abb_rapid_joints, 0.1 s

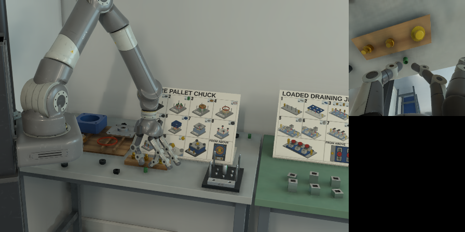R joints -47 37 -25 125 11 34 48, 431 142 799, -7 -13 -99, 65 -76 5, 21, tips 0 -23 176, 30 125 157, 0 21 178, -30 125 157. Torso joints 742. Base. Camera 10 -1425 1575, 30 89 -34, 95 -31 3
MoveAbsJ [-46.5,37.2,-24.7,124.6,11.4,34.0,48.2], vmax, fine, tool0;
g_MoveTo 21.3;
Set_thumb [0.0,-23.2,176.0];
Set_index [30.3,124.8,157.0];
Set_middle [0.0,21.4,177.8];
Set_ring [-30.3,124.8,157.0];
Set_torso [742.2];
Set_base [0.0,0.0,0.0];

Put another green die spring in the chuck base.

MoveAbsJ [-45.6,39.4,-23.5,124.1,12.7,32.6,48.2], vmax, fine, tool0;
g_MoveTo 27.4;
Set_thumb [0.0,-26.9,175.9];
Set_index [30.3,124.8,157.1];
Set_middle [0.0,24.1,177.8];
Set_ring [-30.3,124.8,157.1];
